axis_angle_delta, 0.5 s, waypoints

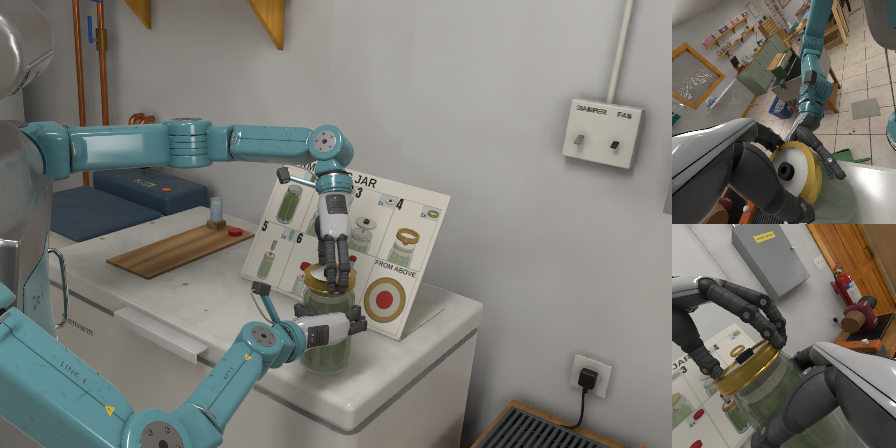R 586 98 105, 25 95 -20, 97 -26 0, 86, tips 15 -5 125, 21 96 126, 5 97 126. L 583 101 177, 0 0 -100, 0 100 0, 84, tips 15 1 124, 22 -97 126, 4 -98 126. Base. Camera 318 -948 667, 23 91 -35, 97 -23 7

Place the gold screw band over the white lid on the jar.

right position: 0.0 0.0 0.0; rotation: -0.06 -0.87 0.48 0.2; gripper: 7.2; thumb: -0.1 3.1 0.2; index: -0.1 -2.9 0.0; middle: -0.1 -1.2 0.0
left position: 0.0 0.0 -0.2; rotation: 0.01 0.01 1.00 24.8; gripper: 9.6; thumb: 0.1 1.0 -0.1; index: 0.0 -0.8 -0.1; middle: 0.0 -0.8 0.0
